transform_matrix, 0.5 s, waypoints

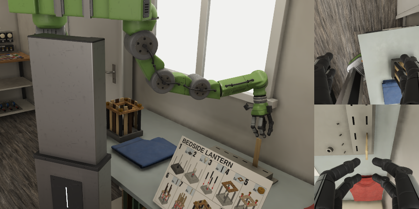R 364 -713 226, -14 -22 -97, 84 -54 0, 22, tips 18 -19 147, 18 19 147, -18 19 146, -18 -19 147. L 470 420 342, 0 -1 -100, 75 -66 0, 126, tips 18 74 147, 18 -74 147, -18 -74 147, -18 74 147. Base. Camera -1037 -604 826, 90 26 -34, 29 -95 4
right matrix: 0.525 0.840 -0.136 0.364 0.812 -0.542 -0.217 -0.713 -0.256 0.004 -0.967 0.226; gripper: 0.022; thumb: 0.018 -0.019 0.147; index: 0.018 0.019 0.147; middle: -0.018 0.019 0.146; ring: -0.018 -0.019 0.147
left matrix: 0.659 0.752 -0.003 0.470 0.752 -0.659 -0.005 0.420 -0.005 0.001 -1.000 0.342; gripper: 0.126; thumb: 0.018 0.074 0.147; index: 0.018 -0.074 0.147; middle: -0.018 -0.074 0.147; ring: -0.018 0.074 0.147
base: 0.000 0.000 0.000

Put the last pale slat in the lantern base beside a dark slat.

right matrix: 0.529 0.840 -0.124 0.364 0.810 -0.543 -0.222 -0.713 -0.254 0.017 -0.967 0.200
left matrix: 0.659 0.752 -0.002 0.470 0.752 -0.659 -0.006 0.420 -0.006 0.003 -1.000 0.342
